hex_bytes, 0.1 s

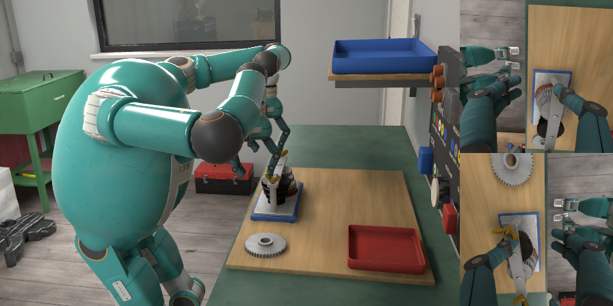R 37 435 1066, -1 100 1, -97 -1 23, 53, tips 0 -38 146, 12 32 147, -12 32 147. L 82 436 1251, -2 100 0, 97 2 -23, 51, tips 0 37 146, 12 -32 146, -12 -32 146. Base. Camera 573, -2 34 94, 100 6 0

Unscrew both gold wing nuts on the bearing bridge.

8867D67FB8008008009F38008118048008008008008008007798287F98008008009D68007F27FE800800800800800800800800800
